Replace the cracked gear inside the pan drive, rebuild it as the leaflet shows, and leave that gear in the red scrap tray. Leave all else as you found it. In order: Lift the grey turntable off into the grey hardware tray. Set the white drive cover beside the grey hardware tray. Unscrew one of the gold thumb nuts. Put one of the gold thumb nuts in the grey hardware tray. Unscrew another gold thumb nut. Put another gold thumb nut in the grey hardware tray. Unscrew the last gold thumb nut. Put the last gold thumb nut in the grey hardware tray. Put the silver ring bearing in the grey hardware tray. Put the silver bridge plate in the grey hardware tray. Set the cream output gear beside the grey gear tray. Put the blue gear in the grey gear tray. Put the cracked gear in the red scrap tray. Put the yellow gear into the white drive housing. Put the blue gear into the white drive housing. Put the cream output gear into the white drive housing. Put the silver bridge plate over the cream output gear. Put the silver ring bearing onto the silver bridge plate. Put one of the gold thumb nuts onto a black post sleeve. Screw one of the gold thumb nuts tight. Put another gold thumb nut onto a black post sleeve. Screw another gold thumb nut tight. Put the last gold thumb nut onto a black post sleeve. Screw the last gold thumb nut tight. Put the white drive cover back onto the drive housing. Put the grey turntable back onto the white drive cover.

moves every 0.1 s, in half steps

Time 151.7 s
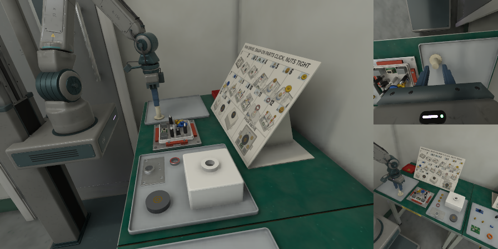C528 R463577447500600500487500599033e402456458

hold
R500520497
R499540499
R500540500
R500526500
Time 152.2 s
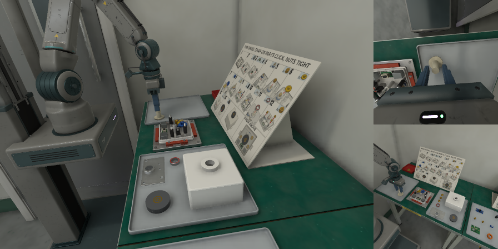C528 R463584447500600500488500599033e407459461

R500514500
R500508500
hold
hold
R500500500500500500467
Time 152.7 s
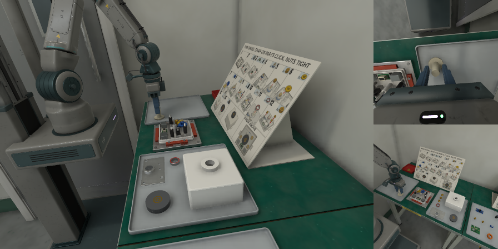C528 R462586447500600500488500599033e408459462

hold
hold
hold
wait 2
R500492500
R501478499
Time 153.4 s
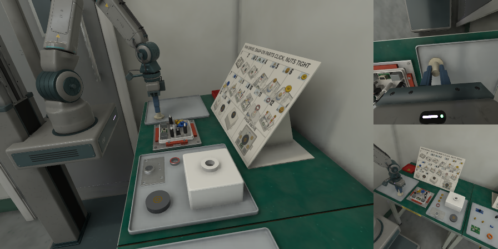C528 R462585447500600500488500599018e408459462

R503450494
R507426484e450476462
R517420466
R527428448
R537444429
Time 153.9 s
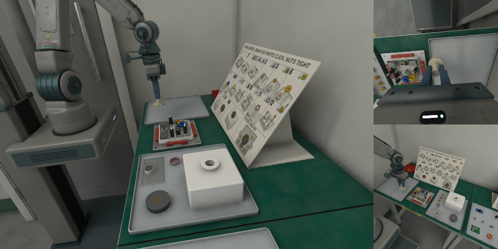C528 R467566438500600500487500599018e399454451

R542462418
R547482411
R548498409e566518513
R545510415e574524514
R538520428
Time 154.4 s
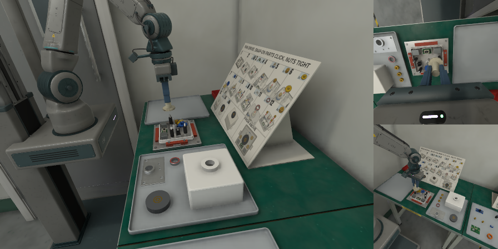C528 R479564415500600500488499599018e413457450

R525522449
R516518470
R507512487
R501508496
hold
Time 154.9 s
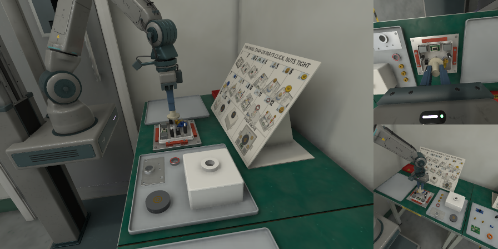C528 R482568410500600500488500599018e422460450

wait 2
R500500500
R500502500
R500504500
R500508500
R500510500
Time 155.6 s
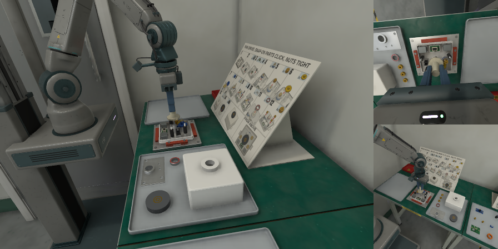C528 R482570410500600500488500599018e422460450

R501510499
R500510500
R500510500
R500510500
R500510500
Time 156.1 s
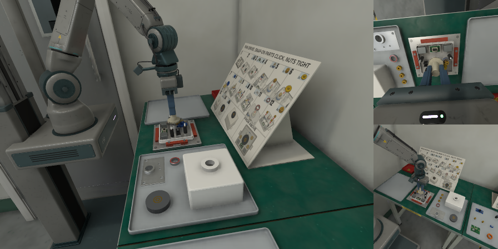C528 R482572410500600500488500599018e424461450

R500510500
R500510500
R500510500
R500510500
R500508500
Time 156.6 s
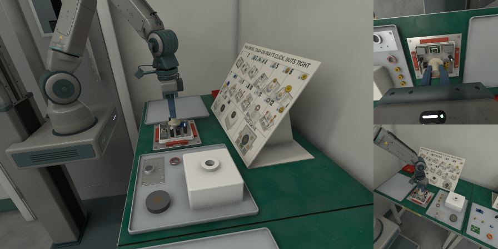C528 R482575410500600500488500599018e426462450

R500506500
R500506500
hold
hold
R500500500500500500515
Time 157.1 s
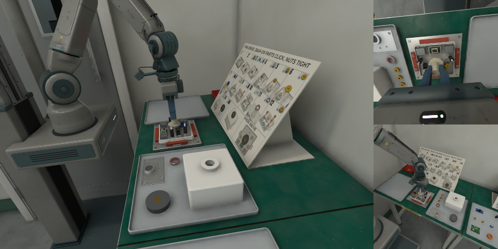C528 R482576410500600500488500599019e427463450

hold
hold
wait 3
R500472500
R499448496500500500510e467484499
R493452482
